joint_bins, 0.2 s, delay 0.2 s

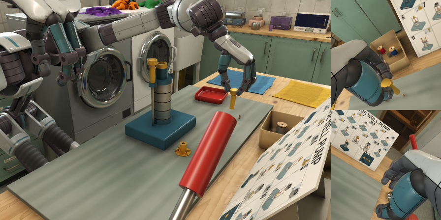R joints 134 75 -49 105 -102 107 -144, 627 -511 1219, 1 0 -100, 97 -24 1, 48, tips 22 24 153, 34 93 155, 9 92 154. L joints 147 21 -96 80 76 -74 58, 905 -41 1058, 1 1 -100, -100 8 -1, 17, tips 22 -40 153, 34 -77 154, 8 -77 154. Torso joints 270. Camera 988 -890 1374, -32 84 -44, 93 36 1

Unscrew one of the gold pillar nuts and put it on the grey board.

128 128 128 128 128 128 128 103 128 128 128 128 128 128 128 128 128 128 128 128 128 128 128 128 4 128 128 128 128 128 128 128 128 128 128
